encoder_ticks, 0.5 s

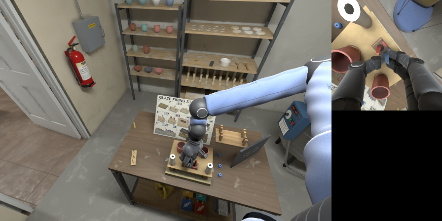R joints 87 52 -115 130 -68 -17 56, 498 -257 142, -4 3 -100, -31 95 4, 1, tips 0 -12 177, 15 12 179, -15 9 177. Torso joints 905. Base. Camera 137 -29 906, 71 -18 -68, -25 -97 0
3034,2642,735,3525,1277,1855,2687,1,0,-12,177,15,12,179,-15,9,177,905,0,0,2048

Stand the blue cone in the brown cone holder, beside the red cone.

3032,2643,734,3524,1278,1853,2684,0,0,-9,175,15,7,177,-15,10,177,905,0,0,2048
